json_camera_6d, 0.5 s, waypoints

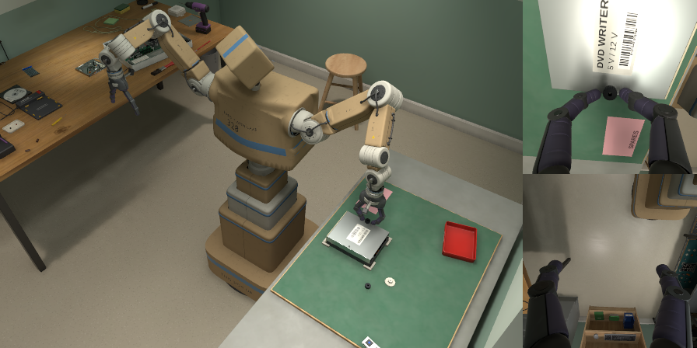R -564 -281 1890, 2 71 70, 81 40 -43, 126, tips 0 -74 146, 0 74 147. L 392 168 1680, 2 71 71, -88 -32 35, 24, tips 0 21 146, 0 -20 146. Base. Camera 1386, -2 -71 -70
{"right": {"position": [-0.564, -0.281, 1.890], "rotation": [0.590, -0.578, 0.564, 0.807, 0.404, -0.431], "gripper": 0.126, "thumb": [0.000, -0.074, 0.146], "index": [0.000, 0.074, 0.147]}, "left": {"position": [0.392, 0.168, 1.680], "rotation": [-0.471, 0.630, -0.618, -0.882, -0.318, 0.348], "gripper": 0.024, "thumb": [0.000, 0.021, 0.146], "index": [0.000, -0.020, 0.146]}, "base": [0.000, 0.000, 0.000]}

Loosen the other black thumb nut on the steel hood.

{"right": {"position": [-0.564, -0.281, 1.890], "rotation": [0.590, -0.577, 0.564, 0.807, 0.403, -0.431], "gripper": 0.126, "thumb": [0.000, -0.074, 0.146], "index": [0.000, 0.074, 0.147]}, "left": {"position": [0.392, 0.168, 1.681], "rotation": [-0.115, 0.699, -0.706, -0.993, -0.066, 0.097], "gripper": 0.013, "thumb": [0.000, 0.014, 0.146], "index": [0.000, -0.014, 0.146]}, "base": [0.000, 0.000, 0.000]}
